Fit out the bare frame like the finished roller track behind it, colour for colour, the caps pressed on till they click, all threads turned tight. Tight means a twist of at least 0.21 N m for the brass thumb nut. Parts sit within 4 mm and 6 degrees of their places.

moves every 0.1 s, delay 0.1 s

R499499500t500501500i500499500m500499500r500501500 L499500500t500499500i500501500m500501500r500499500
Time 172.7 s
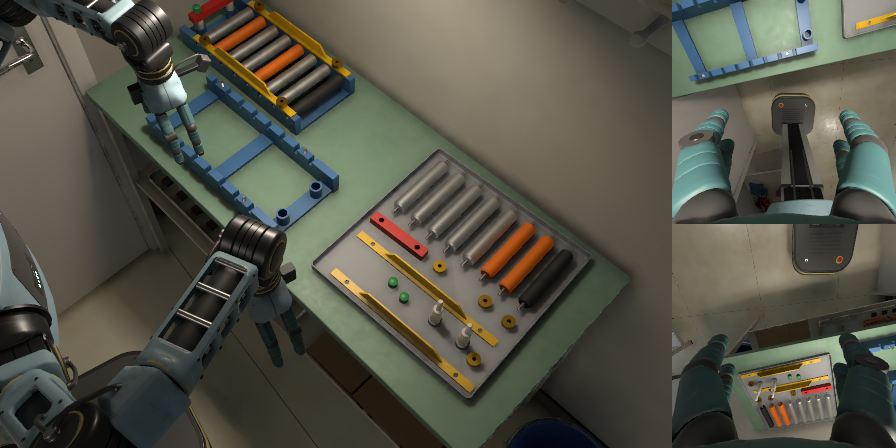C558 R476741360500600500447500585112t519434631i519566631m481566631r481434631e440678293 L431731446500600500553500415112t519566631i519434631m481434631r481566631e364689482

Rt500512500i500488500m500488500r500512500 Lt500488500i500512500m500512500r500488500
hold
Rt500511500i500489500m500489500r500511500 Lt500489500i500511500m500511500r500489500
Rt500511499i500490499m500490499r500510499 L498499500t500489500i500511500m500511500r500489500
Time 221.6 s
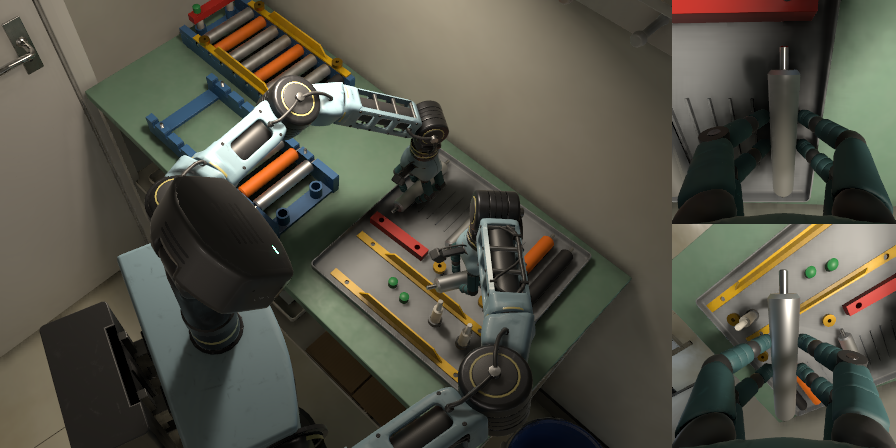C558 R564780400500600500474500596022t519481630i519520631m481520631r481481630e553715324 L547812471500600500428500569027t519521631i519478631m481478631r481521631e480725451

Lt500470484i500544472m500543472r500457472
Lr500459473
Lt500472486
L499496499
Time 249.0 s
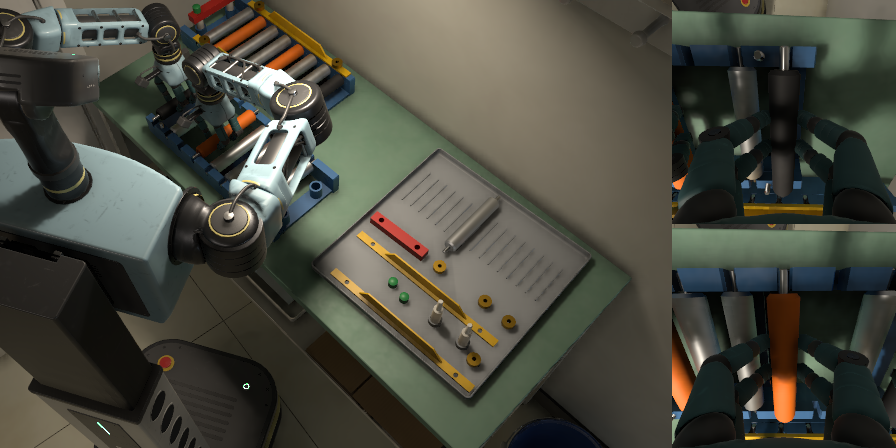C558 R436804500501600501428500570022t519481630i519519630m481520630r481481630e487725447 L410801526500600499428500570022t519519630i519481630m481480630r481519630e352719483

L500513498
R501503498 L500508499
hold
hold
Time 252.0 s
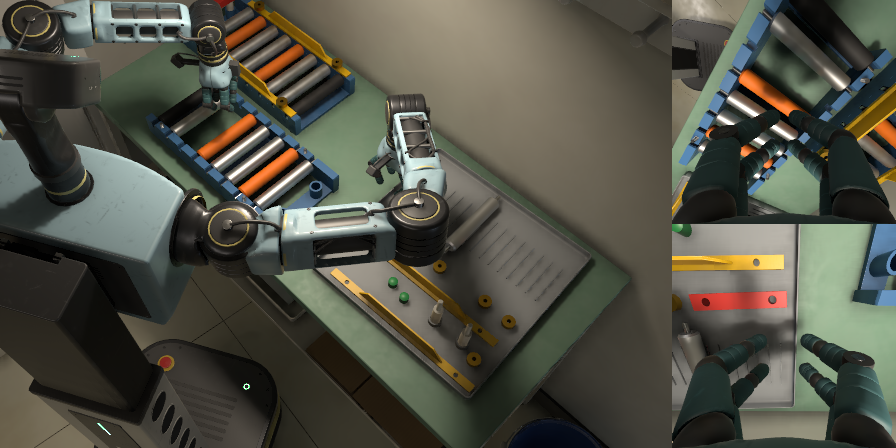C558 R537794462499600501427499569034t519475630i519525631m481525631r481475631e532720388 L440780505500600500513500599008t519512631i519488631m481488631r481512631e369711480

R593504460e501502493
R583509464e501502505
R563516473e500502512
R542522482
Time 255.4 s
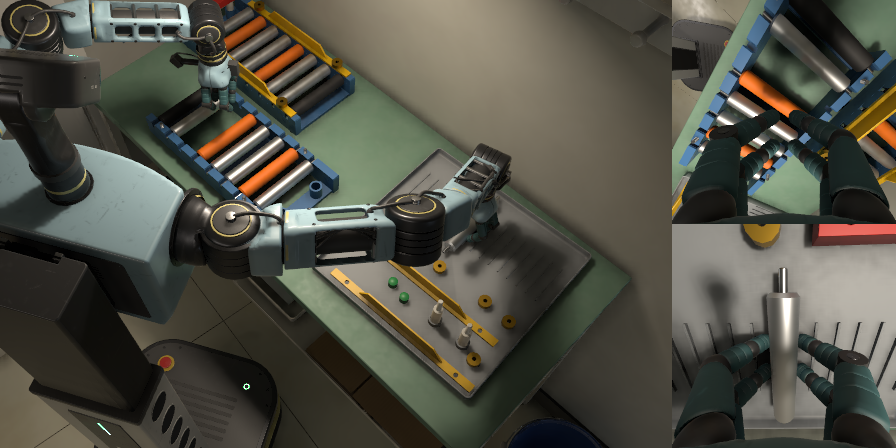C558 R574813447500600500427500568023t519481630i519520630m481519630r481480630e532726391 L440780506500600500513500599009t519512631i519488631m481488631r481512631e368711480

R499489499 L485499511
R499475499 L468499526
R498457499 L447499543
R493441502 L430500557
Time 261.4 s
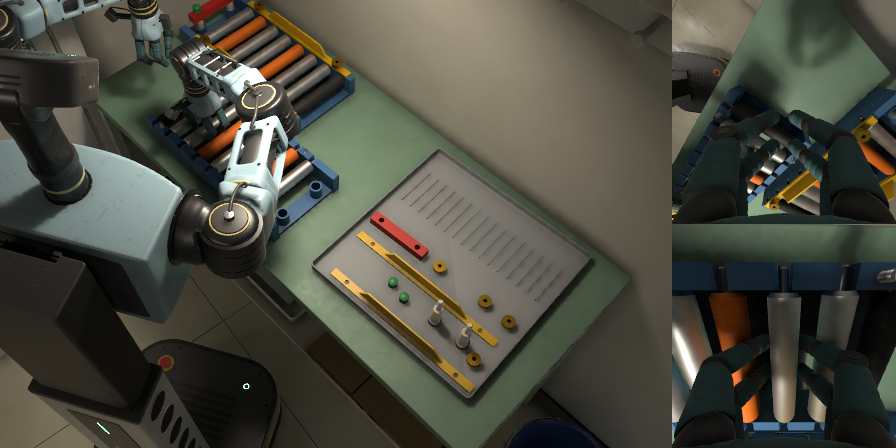C558 R428807509501600500428500569023t519481630i519520631m481520631r481480630e472729450 L400781539500600500513500599009t519513631i519488631m481488631r481512631e348714483

Rt500498500i500503500m500503500r500498500
R501496499
R500490499
R501481498500499500500
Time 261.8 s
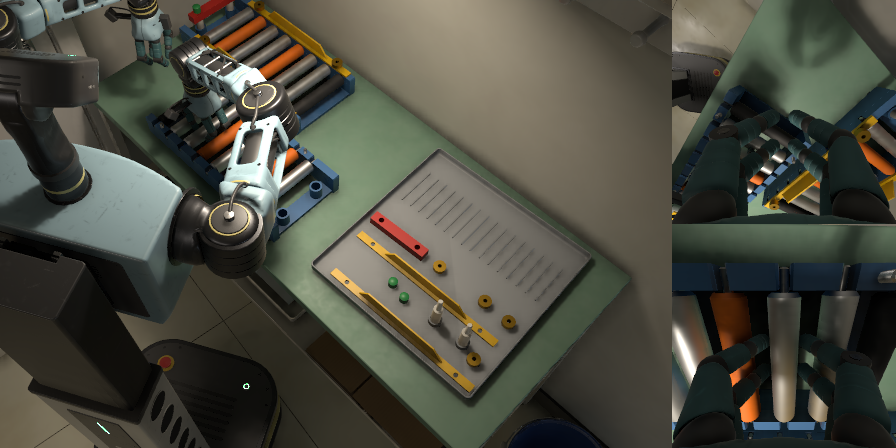C558 R428807509501600501428500569029t519478630i519523631m481523631r481478630e472729450 L400781539500600500513500599009t519513631i519488631m481488631r481512631e348714483

R502471497500497500500m500501500e508483499
R507467492500488500500t500499500i500501500r500499500e516480498
R515468485500474500500t500498501m500502500r500498500e527478496
R525475476499457500500i500502500e539482490
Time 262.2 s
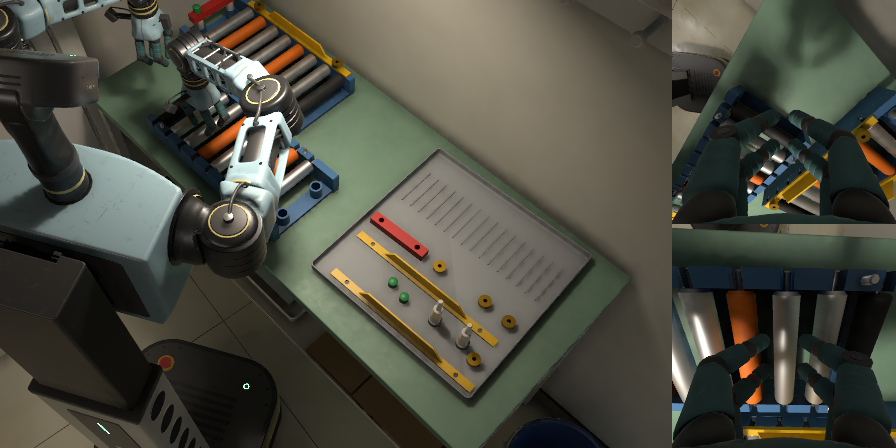C558 R428799508501600501425500566029t519478630i519523631m481524631r481478630e475724450 L400781539500600500513500599009t519513631i519488631m481488631r481512631e348714483

R533482467499441500500t500498501r500498501e548485485
R539487461499431500500t500510501i500489501m500489501r500510501e554487479 L506500494
R542490458499425500500t499511500i500489500m500489500e554490475 L514501486
R544492457499422500500t499505500i500495500m500495500r500505500e551491472 L530504472
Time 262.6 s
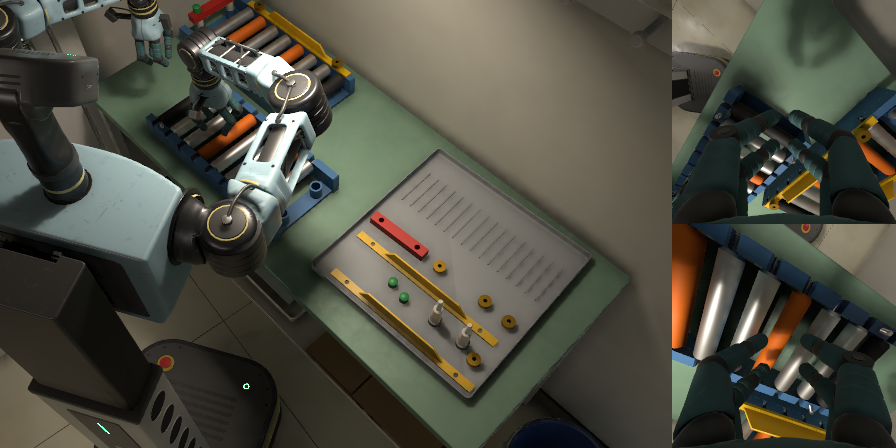C558 R437793500500600501402500518029t519477631i519523631m481523631r481477631e489718446 L400781539500600500513500599009t519513631i519488631m481488631r481512631e348714483

R544493457499421499500t500509497i500487495m500486495r500514495e549493468 L550509455
R543493457499421499500t500502500i500497500m500497500r500503500e545494466 L566512441
R542492458499423499500t500511496i500484493m500484493r500517493e542496464 L576513433
R538493462499431499500t500519490i500472484m500472484r500528484e535496466 L575513433500501500500
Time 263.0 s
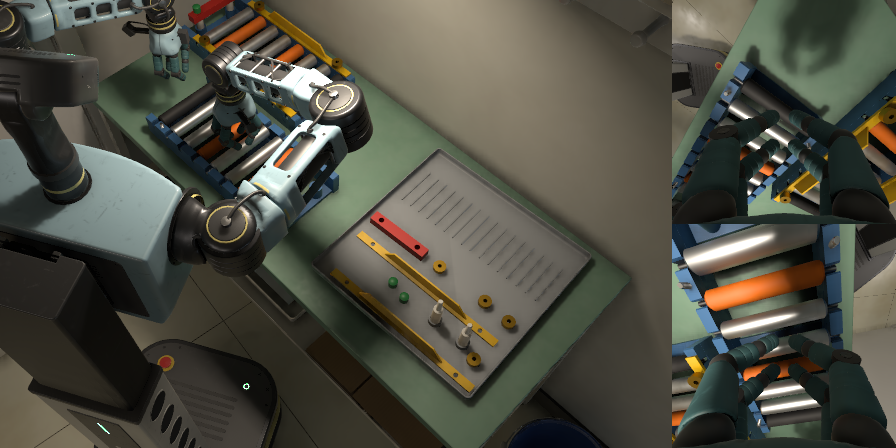C558 R451790487500600501422501437006t519488630i519511629m481511629r481490629e506715436 L413783528500600500513500599009t519513631i519488631m481488631r481512631e353714483

R530495469499444499500t500497501i500504502m500504502r500496502 L568512439
R520497478499461499500 L551510452
R511498488499478500500r500492503 L531506471
R504499495499490500500 L513502486
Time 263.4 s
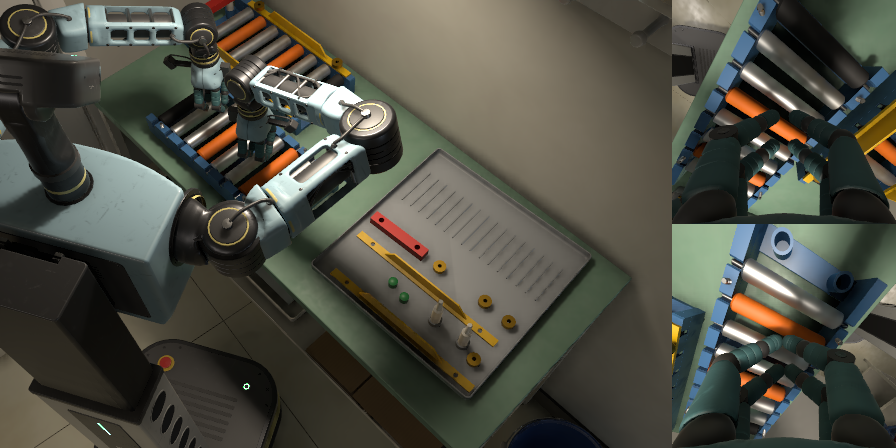C558 R462788477500600501478501403002t518489630i519508629m481509630r481491630e516714426 L436787509499600500514500599009t519513631i519488631m481488631r481512631e367715481

Ri500502501
R499499499
hold
hold
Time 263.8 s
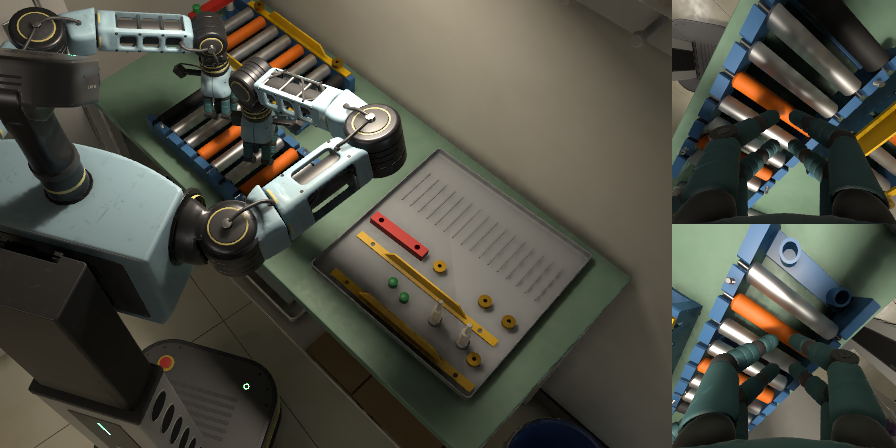C558 R463788476500600500486500401010t518487631i519513631m481513631r481487631e517714425 L440788505500600500514500599009t519513631i519488631m481488631r481512631e369715480

hold
hold
R498500500 L497500500
hold
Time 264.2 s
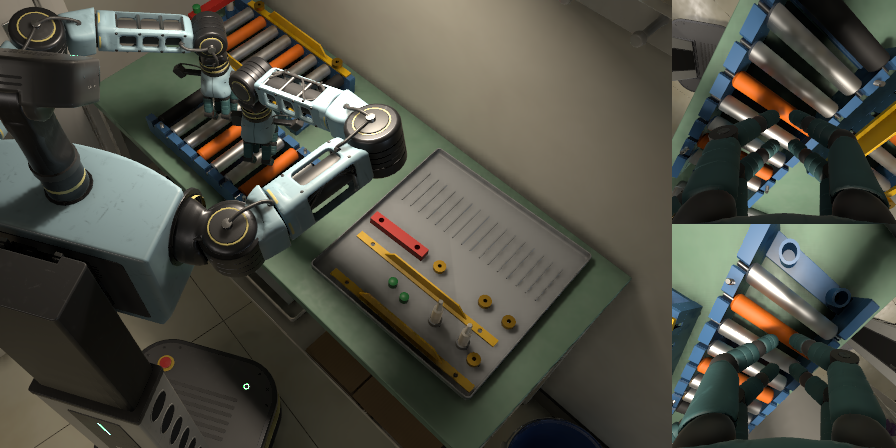C558 R463788476500600500486500401010t518487631i519513631m481513631r481487631e517714425 L440788505500600500514500599009t519513631i519488631m481488631r481512631e369715480

hold
hold
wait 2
B499496493
B497490481
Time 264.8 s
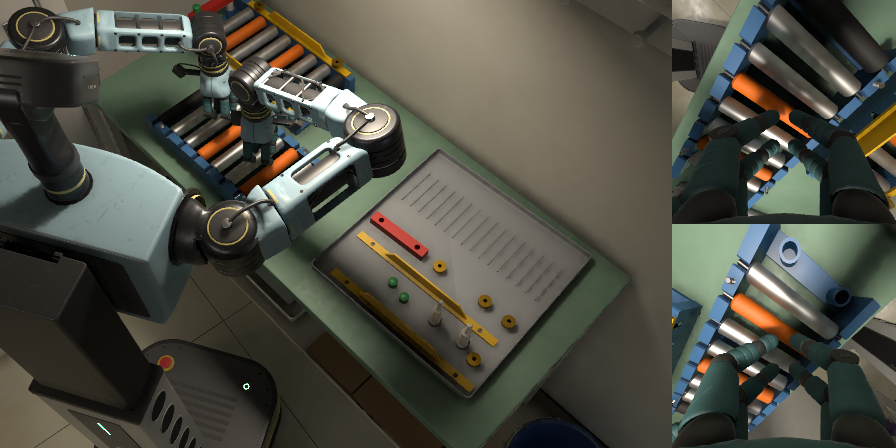C558 R463788476500600500486500401010t518487631i519513631m481513631r481487631e517714425 L439788506500600500514500599009t519513631i519488631m481488631r481512631e369715480

B495482468
B493475455
B491469444
B489465435
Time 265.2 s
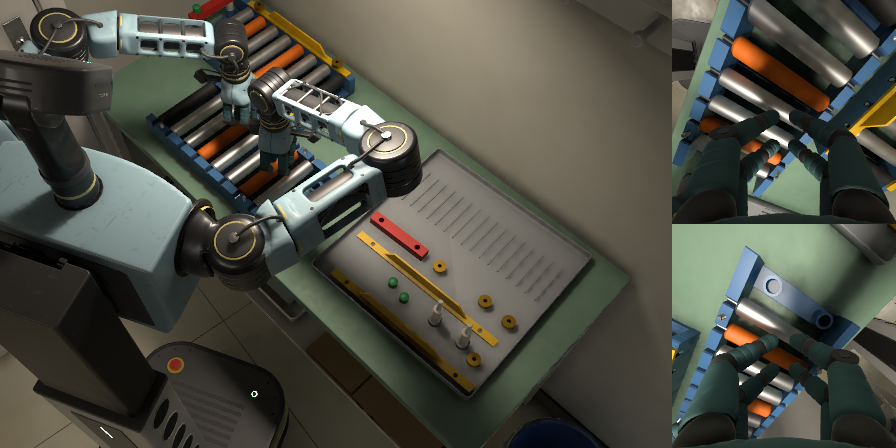C558 R476788467500600500478500403010t518487631i519513631m481513631r481487631e526714411 L455788499500600500522500598009t519513631i519488631m481488631r481512631e383715479

B487461429
R498499498 B486459425
L499499498500500500500 B486458423
B487459423
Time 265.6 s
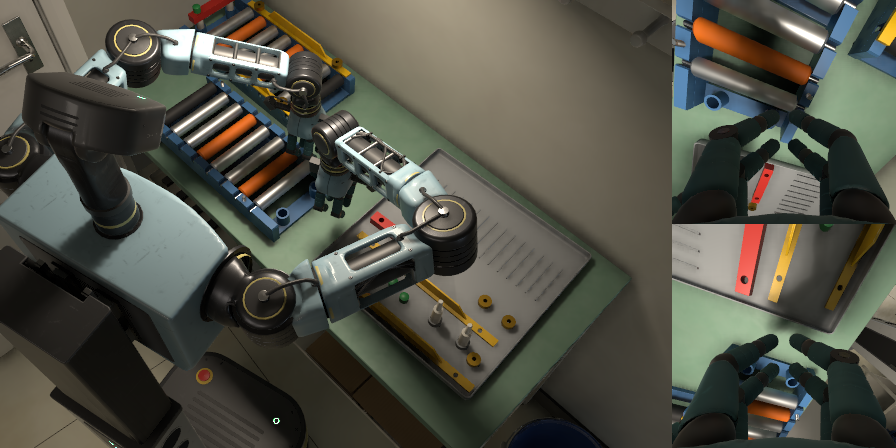C558 R506788440500600500458500409010t518487631i519513631m481513631r481487631e543714376 L492788475500600500541500591009t519513631i519488631m481488631r481512631e417715471

B487461426
B488464432
L497499501 B490468441
B492473451
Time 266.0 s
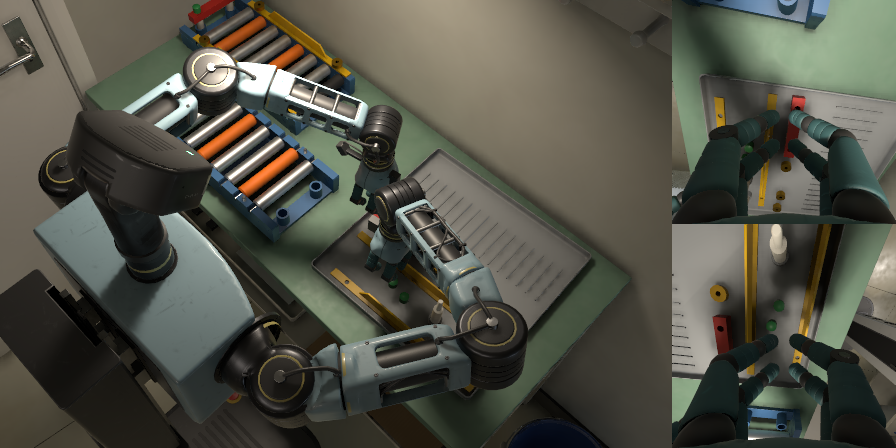C558 R530788406499600500440500420010t518487631i519513631m481513631r481487631e553714335 L524788443499600500560500580009t519513631i519488631m481488631r481512631e450715455

B494480463
B496487476
B498494489
hold
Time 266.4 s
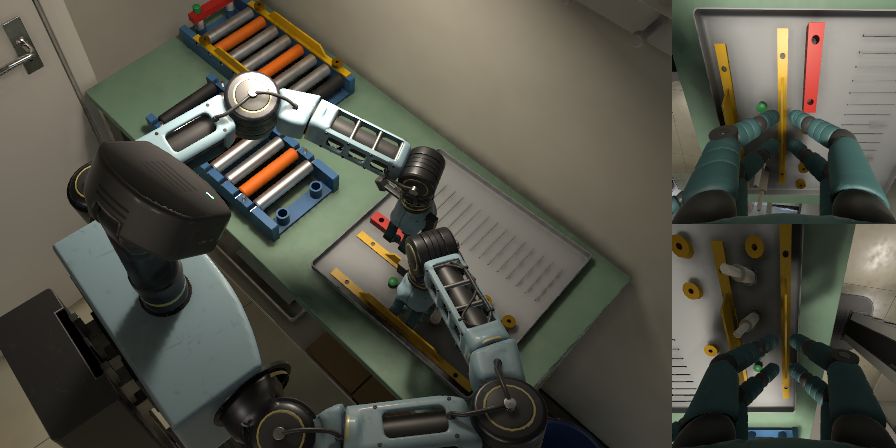C558 R540788385500600501431500428010t518487631i519513631m481513631r481487631e554714313 L538788423499600500569500572009t519513631i519488631m481488631r481512631e466715444

hold
hold
hold
hold
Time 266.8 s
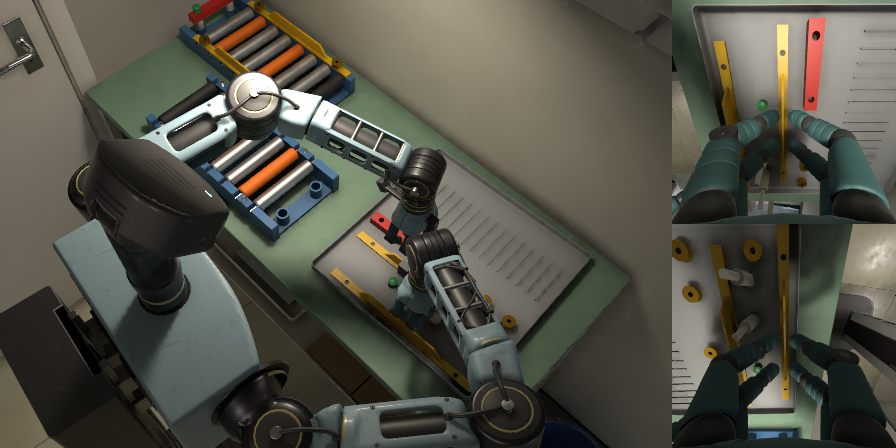C558 R540788385500600500431500428010t518487631i519513631m481513631r481487631e554714312 L538788423500600500569500572009t519513631i519488631m481488631r481512631e467715444

hold
hold
hold
R498506500 L498507500
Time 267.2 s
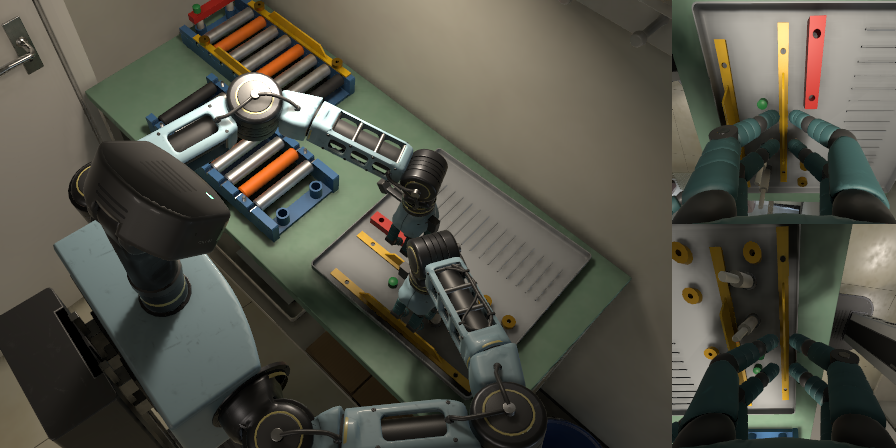C558 R540788385500600500431500428010t518487631i519513631m481513631r481487631e554714312 L539788423500600500569500572009t519513631i519488631m481488631r481512631e467715444

R498515500 L498515500
R498526500 L497526500
R498535500 L497534501500499499500
R498541500 L497541501
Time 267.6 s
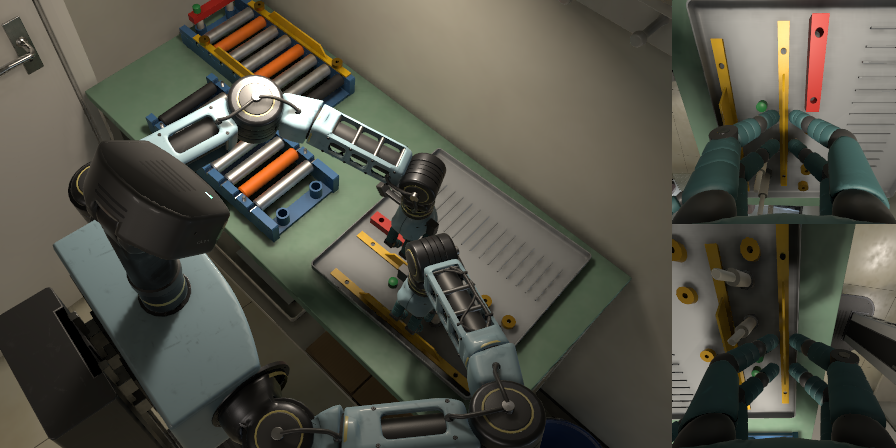C558 R540792385500600500431500428010t518487631i519513631m481513631r481487631e555716313 L538792423499600500569500572009t519513631i519488631m481488631r481512631e467717443

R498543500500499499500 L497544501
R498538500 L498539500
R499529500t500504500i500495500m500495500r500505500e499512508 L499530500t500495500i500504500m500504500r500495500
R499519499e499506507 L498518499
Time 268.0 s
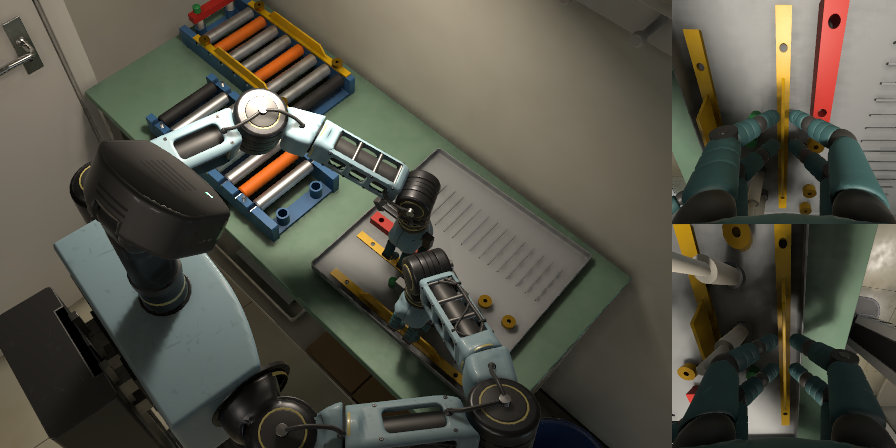C558 R540805385500600500431500427010t518487631i519513631m481513631r481487631e554722315 L538805423500600500569500573009t519513631i519488631m481488631r481512631e468724442

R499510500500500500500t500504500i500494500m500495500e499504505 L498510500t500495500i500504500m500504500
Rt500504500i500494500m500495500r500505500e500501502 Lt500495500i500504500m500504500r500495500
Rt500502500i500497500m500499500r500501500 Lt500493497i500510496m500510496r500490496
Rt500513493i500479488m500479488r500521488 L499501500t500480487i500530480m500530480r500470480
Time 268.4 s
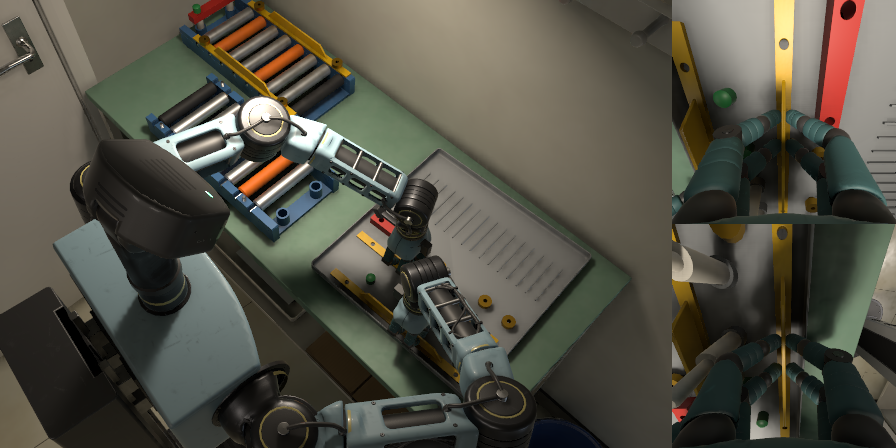C558 R540810385500600500431500427001t518491631i519508632m481509631r481491631e554724317 L538810423500600500569500573001t519508632i519490631m481491631r481508631e469727441

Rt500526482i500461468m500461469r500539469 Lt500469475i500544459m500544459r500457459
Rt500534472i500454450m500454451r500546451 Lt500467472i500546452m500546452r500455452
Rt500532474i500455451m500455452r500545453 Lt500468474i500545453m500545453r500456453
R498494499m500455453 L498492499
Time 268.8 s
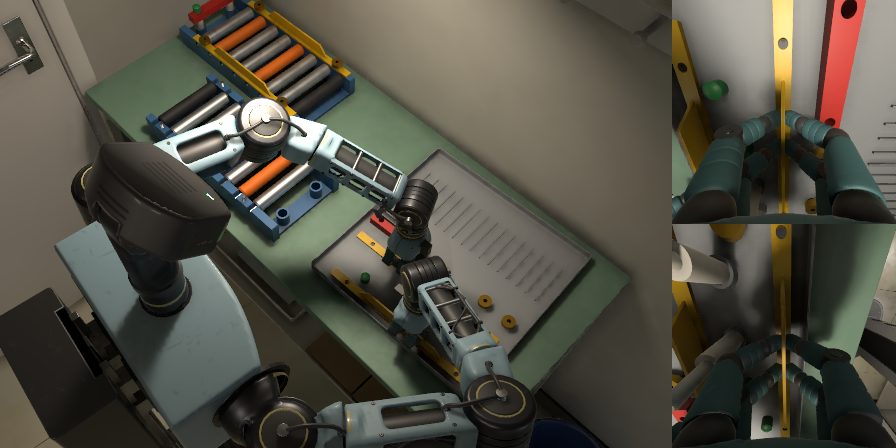C558 R540810385500600500431500427000t518493629i519506631m481506630r481493630e554724317 L538810423500600500569500573000t519505629i519492630m481493630r481506630e468728441

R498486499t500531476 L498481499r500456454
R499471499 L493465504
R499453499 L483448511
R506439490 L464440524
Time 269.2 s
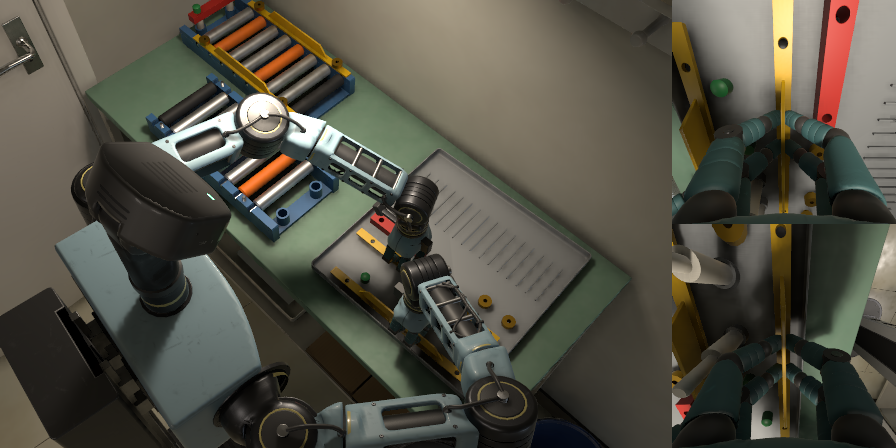C558 R540807385500600500431500427000t518493629i519506631m481506630r481494630e554722316 L538806423500600500569500573000t519505629i519493630m481493630r481506630e468725443

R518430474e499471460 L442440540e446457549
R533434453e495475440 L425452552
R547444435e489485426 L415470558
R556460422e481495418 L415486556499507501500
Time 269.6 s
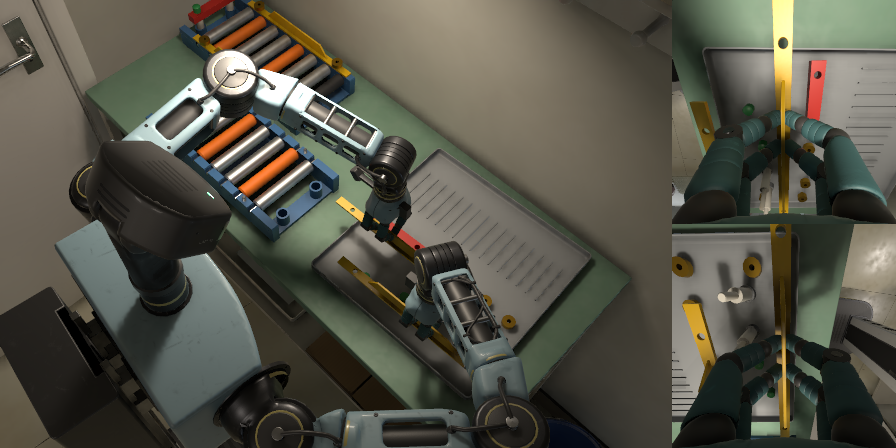C558 R545787379500600500431500427000t518493629i519506631m481506630r481494630e554714305 L524788434501600501569499573000t519505629i519493630m481493630r481506630e453712457

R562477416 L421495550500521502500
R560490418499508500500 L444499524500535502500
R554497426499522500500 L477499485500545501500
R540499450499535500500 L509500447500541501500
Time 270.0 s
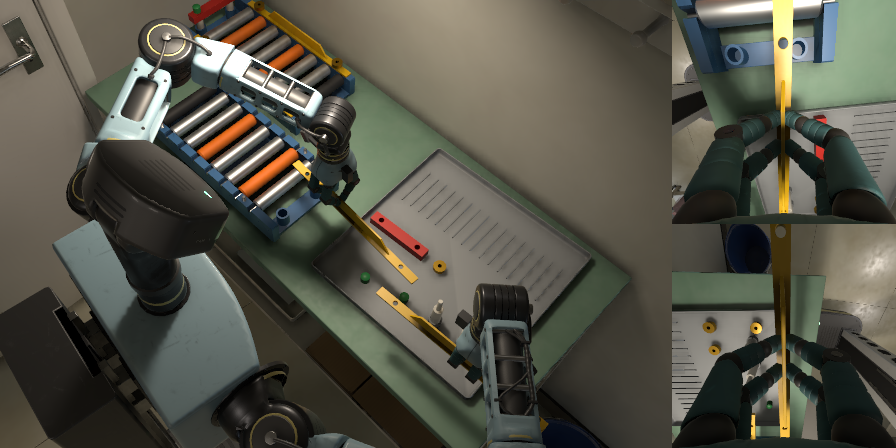C558 R563777355500600501430501428000t518493629i519506631m481506630r481494630e548714279 L499785449501600500580499560000t519505629i519493630m481493630r481506630e427709468

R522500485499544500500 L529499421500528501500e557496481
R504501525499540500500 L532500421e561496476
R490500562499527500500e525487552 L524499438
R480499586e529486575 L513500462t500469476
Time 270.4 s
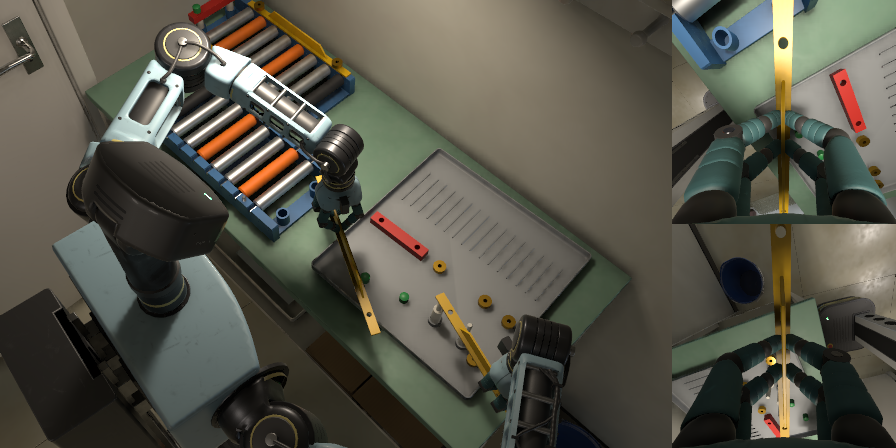C558 R573777345500600500408500462000t518493629i519506631m481506630r481494630e545716275 L505785430500600501596500528000t519505629i519493630m481493630r481506630e439708464

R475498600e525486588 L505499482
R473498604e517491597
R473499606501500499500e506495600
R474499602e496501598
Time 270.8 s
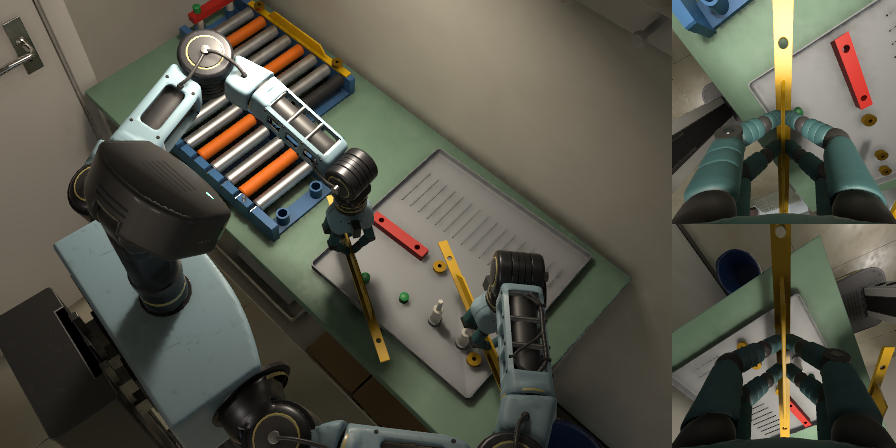C558 R567777374500600499404499473000t518493629i519506631m481506630r481494630e554711300 L508785421500600501596500527000t519505629i519493630m481493630r481506630e446708460

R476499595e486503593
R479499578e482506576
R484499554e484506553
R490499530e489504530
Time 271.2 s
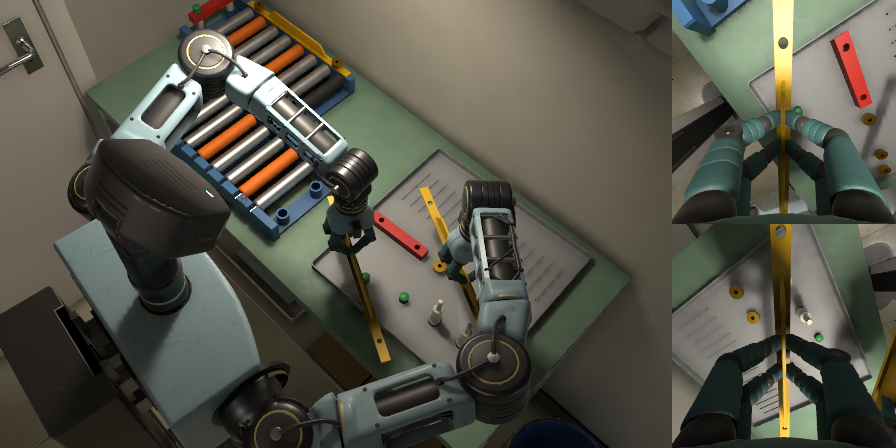C558 R560777405500600498404499473000t518493629i519506631m481506630r481494630e551712330 L509785421500600500596500527000t519505629i519493630m481493630r481506630e447708460

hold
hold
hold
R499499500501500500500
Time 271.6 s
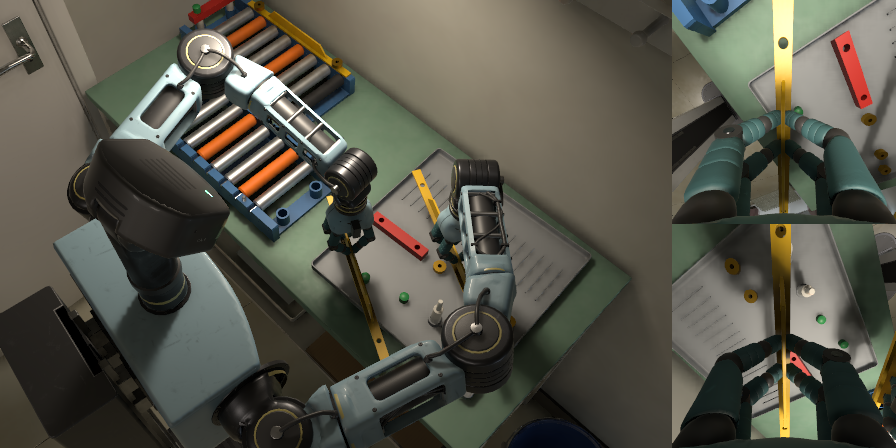C558 R558777412500600499404500473000t518493629i519506631m481506630r481494630e548712337 L508785421500600500596500527000t519505629i519493630m481493630r481506630e446708460

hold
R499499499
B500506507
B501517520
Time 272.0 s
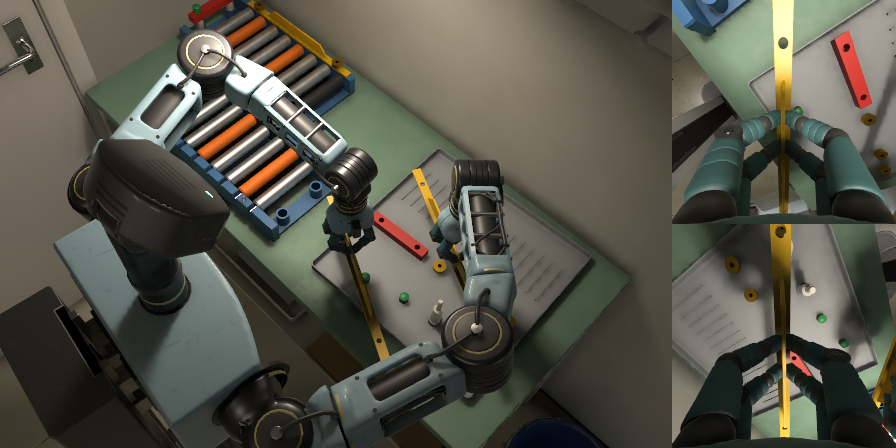C558 R558777413500600500404500473000t518493629i519506631m481506630r481494630e548712337 L508785421500600500596500527000t519505629i519493630m481493630r481506630e446708460

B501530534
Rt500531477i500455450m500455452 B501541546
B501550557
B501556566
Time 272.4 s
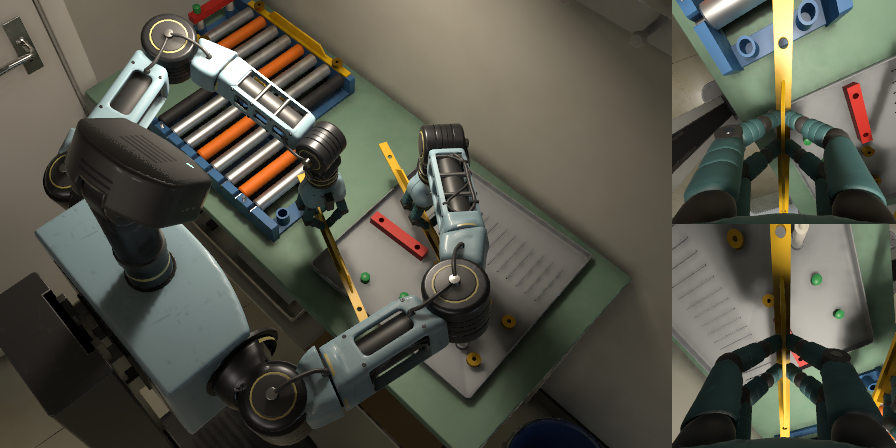C558 R542778436500600500407500463000t518493629i519506631m481506630r481494630e542712356 L492785439500600500593500537000t519505629i519493630m481493630r481506630e429708470

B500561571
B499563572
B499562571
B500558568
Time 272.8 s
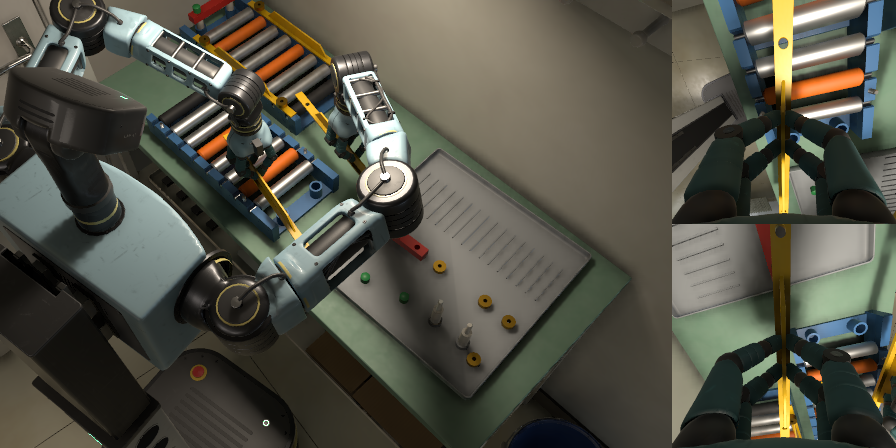C558 R504777476500600500417500444000t518493629i519506631m481506630r481494630e521712396 L454785468500600500583500556000t519505629i519493630m481493630r481506630e388708485

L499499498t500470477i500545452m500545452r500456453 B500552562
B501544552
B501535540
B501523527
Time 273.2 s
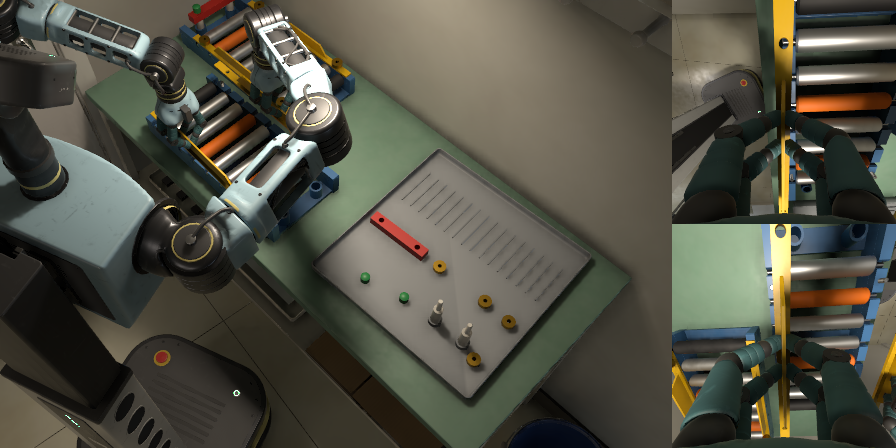C558 R466777502501600500428500431000t518493629i519506631m481506630r481494630e496712428 L418785486500600500572500569000t519505629i519493630m481493630r481506630e349708491

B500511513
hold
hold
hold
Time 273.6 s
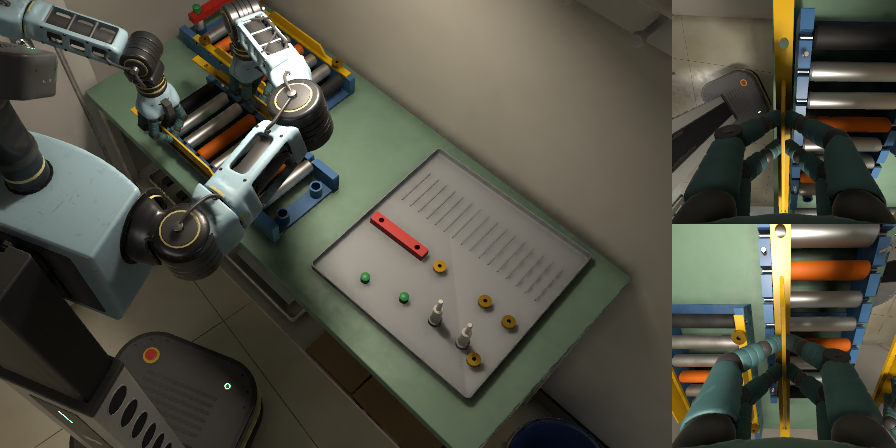C558 R458777506500600500430500428000t518493629i519506631m481506630r481494630e488712435 L411785488500600500570500572000t519505629i519493630m481493630r481506630e338708491

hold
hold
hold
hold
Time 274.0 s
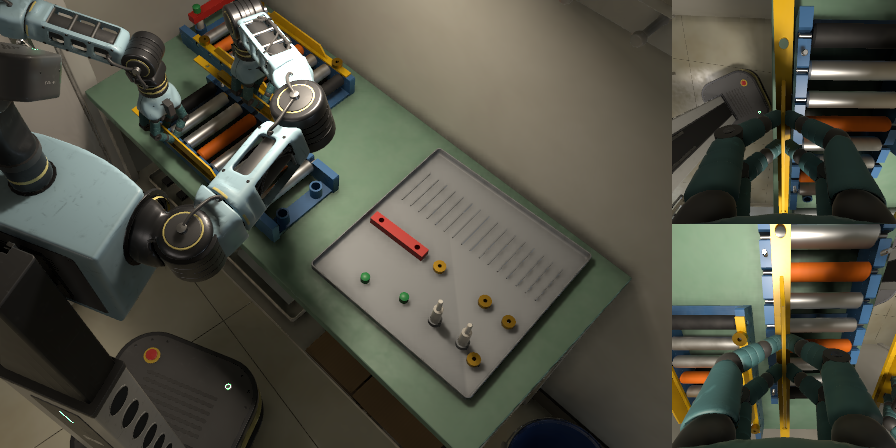C558 R458777506500600500430500428000t518493629i519506631m481506630r481494630e488712435 L411785488500600500570500572000t519505629i519493630m481493630r481506630e338708491

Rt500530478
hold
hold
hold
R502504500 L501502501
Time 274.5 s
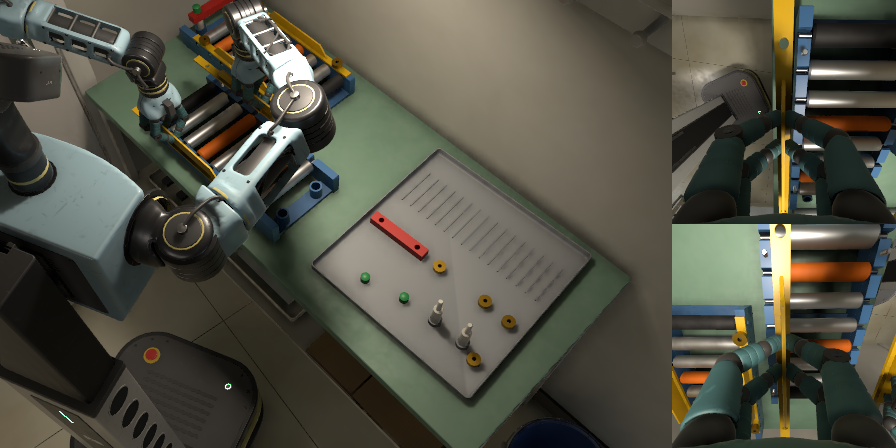C558 R459777506500600500430500428000t518493629i519506630m481506630r481494630e488712435 L412785488500600500570500572000t519505629i519493630m481493630r481506630e338708491

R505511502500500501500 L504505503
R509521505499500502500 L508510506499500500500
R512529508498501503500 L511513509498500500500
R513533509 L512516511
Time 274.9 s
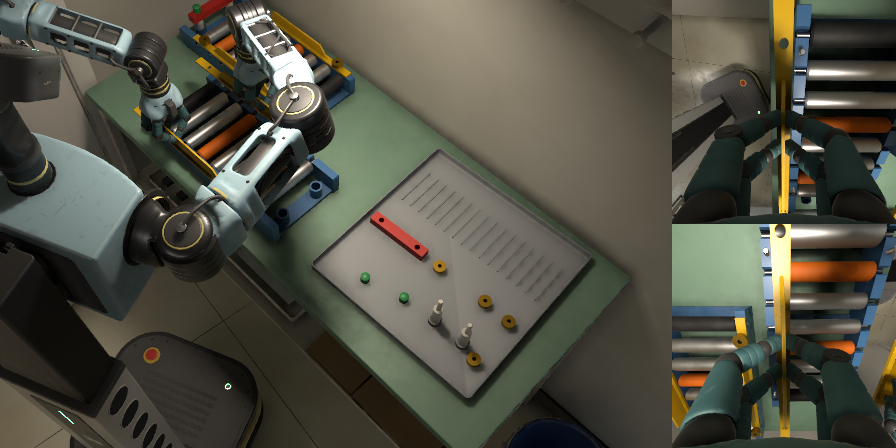C558 R460780507499600500430499428000t518493629i519506630m481506630r481494630e488714436 L413786489500600500570500571000t519505629i519493630m481493630r481506630e339709491

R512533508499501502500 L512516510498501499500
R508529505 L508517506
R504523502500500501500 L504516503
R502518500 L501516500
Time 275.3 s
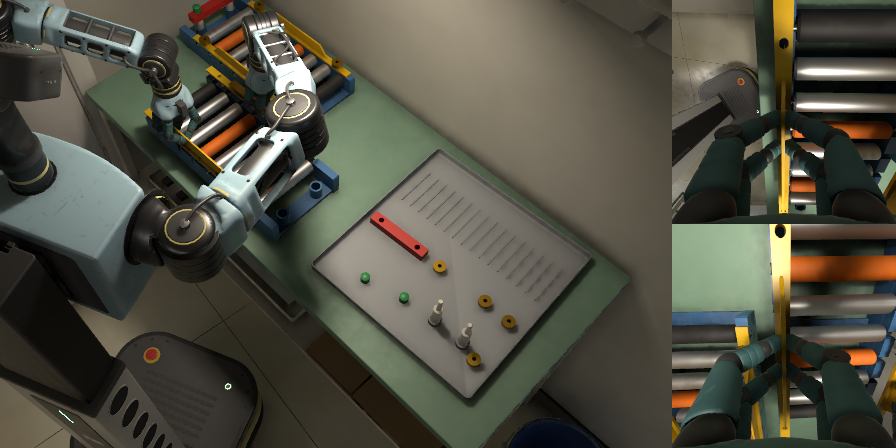C558 R464791510497600497430496429000t518493629i519506630m481506630r481494630e485721438 L416792493500600498570502571000t519505629i519493630m481493630r481506630e344713492

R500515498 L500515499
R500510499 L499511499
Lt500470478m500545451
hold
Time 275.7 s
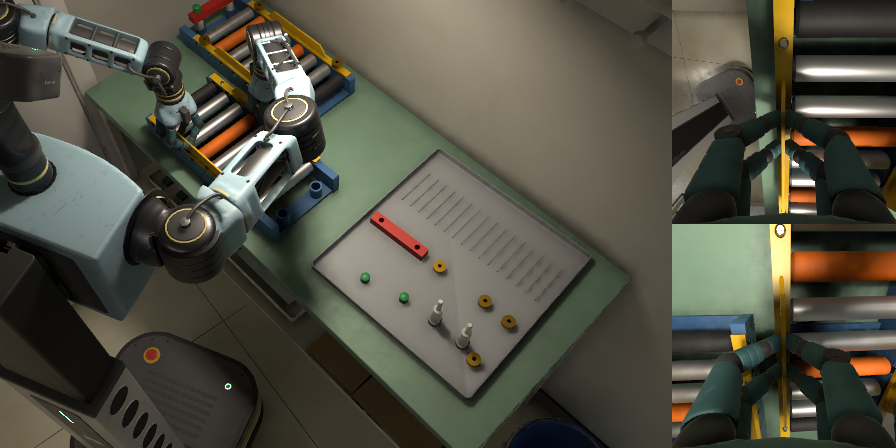C558 R464797510496600497430495429000t518493629i519506630m481506630r481494630e484724439 L417797493500600498571502571000t519505629i519493630m481493630r481506630e345716492

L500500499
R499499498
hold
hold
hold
